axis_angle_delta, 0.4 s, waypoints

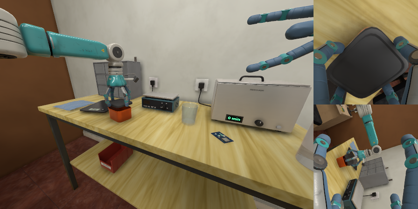R 404 -100 302, 11 99 -7, 91 -7 40, 126, tips 0 -73 123, 72 0 123, 0 72 123, -72 0 123. L 592 325 87, 1 0 -100, -42 -91 0, 108, tips 0 61 123, 49 0 123, 0 -60 124, -49 0 123. Camera 168 24 232, 92 24 -31, 26 -97 0

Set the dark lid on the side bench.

right position: 0.0 0.0 0.0; rotation: 0.03 -0.99 0.15 0.1
left position: -1.4 -7.1 1.5; rotation: -0.39 0.83 -0.40 0.1; gripper: 9.3; thumb: 0.0 -1.6 0.1; index: -2.3 0.0 -0.3; middle: 0.0 2.3 0.1; ring: 2.3 0.0 -0.3
